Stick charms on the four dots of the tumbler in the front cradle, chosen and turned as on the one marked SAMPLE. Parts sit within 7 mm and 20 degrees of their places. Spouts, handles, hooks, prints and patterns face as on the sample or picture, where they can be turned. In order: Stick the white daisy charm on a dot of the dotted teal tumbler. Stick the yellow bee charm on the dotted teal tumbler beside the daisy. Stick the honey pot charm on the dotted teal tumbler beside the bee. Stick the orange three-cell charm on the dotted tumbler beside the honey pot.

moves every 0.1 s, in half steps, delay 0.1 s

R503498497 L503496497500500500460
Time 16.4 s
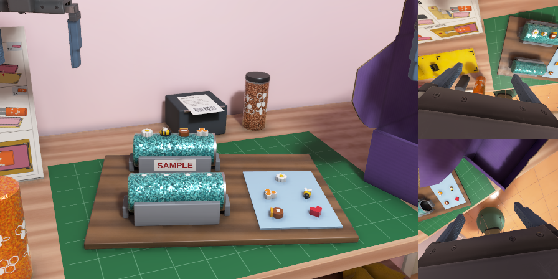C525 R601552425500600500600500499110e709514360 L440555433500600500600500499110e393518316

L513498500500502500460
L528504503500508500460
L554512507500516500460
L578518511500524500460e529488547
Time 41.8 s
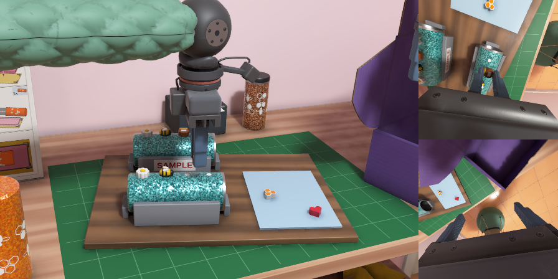C525 R601552425500600500600500499110e709514360 L505590423501600500518500402021e406528343

L494506498
hold
hold
hold
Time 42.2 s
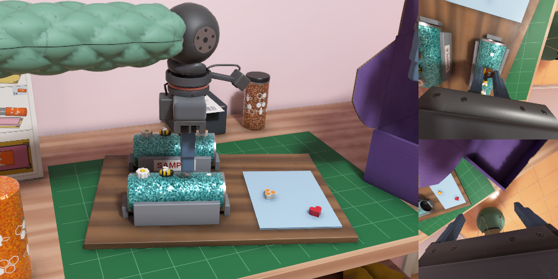C525 R601552425500600500600500499110e709514360 L500593424500600500510500400021e405529341

hold
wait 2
L504496499
hold
hold
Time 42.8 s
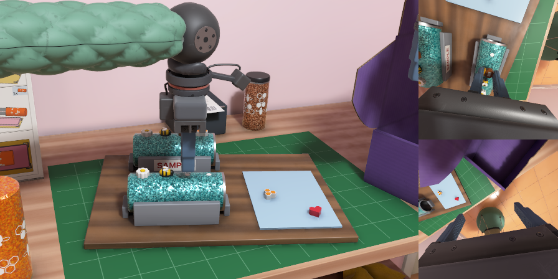C525 R601552425500600500600500499110e709514360 L501593424500600500510500400021e405529341

hold
L501504498
L501510498
L501512498
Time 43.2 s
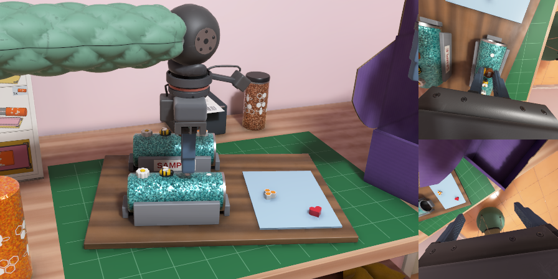C525 R601552425500600500600500499110e709514360 L501594424500600500510500400021e405530342

L503510499
L503508497
L503504497
L501504496
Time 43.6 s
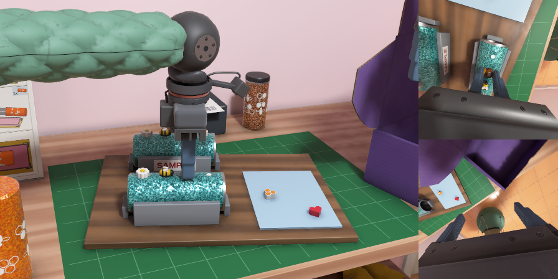C525 R601552425500600500600500499110e709513360 L501596424500600500510500400021e405531342

hold
hold
L501502498498500499516
L501500498
hold
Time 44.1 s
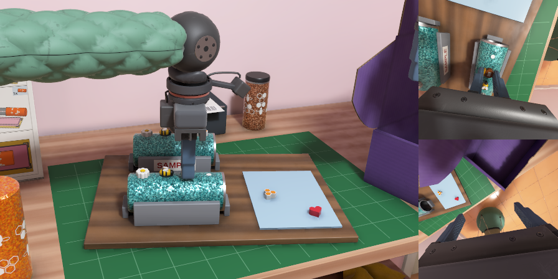C525 R601552425500600500600500499110e709514360 L501596424500600500510500400021e405531342

hold
hold
hold
L503494497
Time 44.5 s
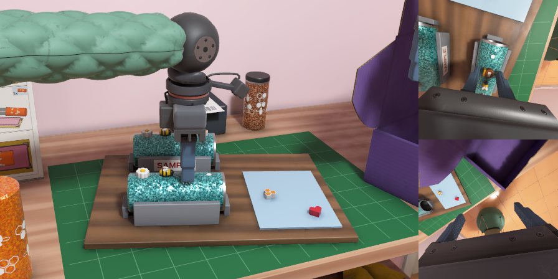C525 R601552425500600500600500499110e709514360 L500597424500600500510500400037e405531342

hold
hold
hold
L503482499
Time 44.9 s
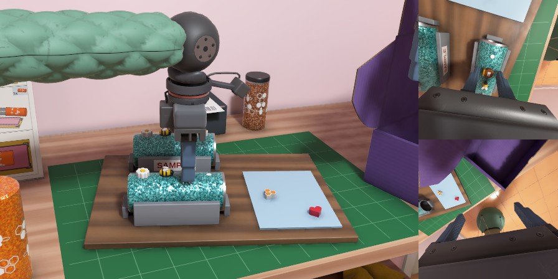C525 R601552425500600500600500499110e709513360 L501596424500600500510500400037e405531342

L508466501502498501500e511486510
L533462509502488501500e529478528
L561472518500478500500e550478552
L586490526500472500500e566482568
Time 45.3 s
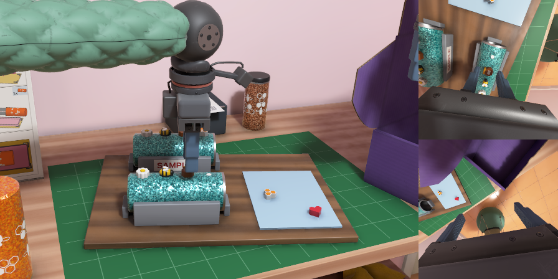C525 R601552425500600500600500499110e709513360 L503591425500600500514500401037e407528343

L599508531500468500500e579490579
L601524533500466500500e585496581
L593534531500468500500e579502572
L577542521500474500500
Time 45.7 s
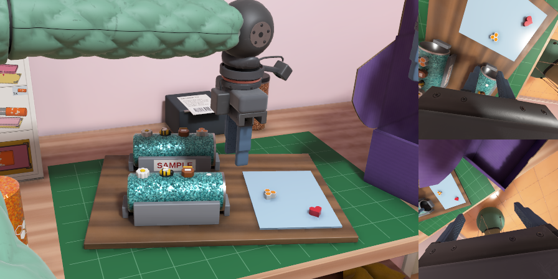C525 R601553425500600500600500499110e709513360 L521592431500600500533500406037e422524358

L562546516503480499500
L539540511503488499500
L518530504
L502514501
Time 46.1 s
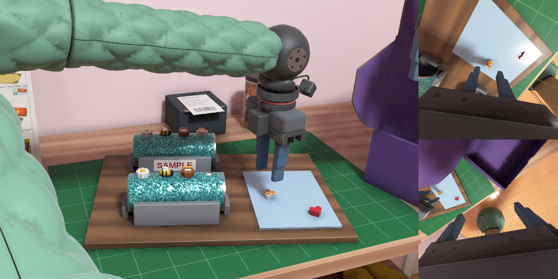C525 R601552425500600500600500499110e709513360 L537603436500600500550500414037e432526367

hold
L501496498
hold
L501500498
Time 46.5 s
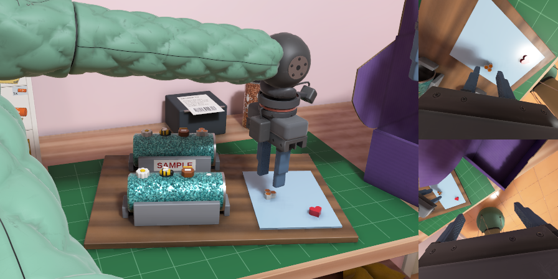C525 R601552425500600500600500499110e709513360 L538605436500600500550500414037e433528368

L499510497
L499520497e513514513
L499526497e513514513
L501526498
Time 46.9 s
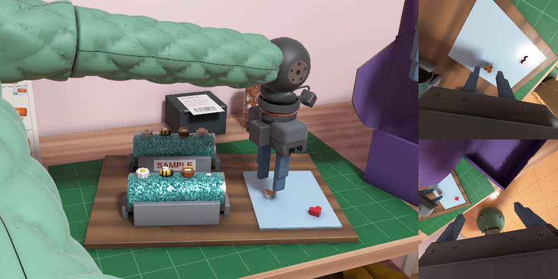C525 R602552425500600500600500499110e709513360 L538608436500600500550500414037e433529368

L501520498
L501512498
hold
L499500497
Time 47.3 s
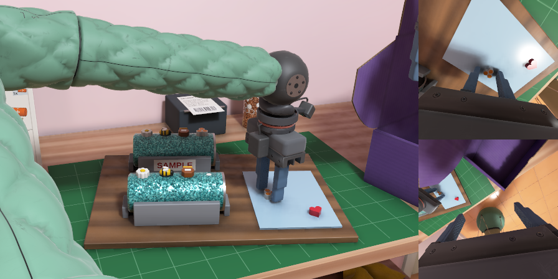C525 R601552425500600500600500499110e709513360 L538613436500600500550500414037e433530369

L499498497500500500463
hold
hold
hold
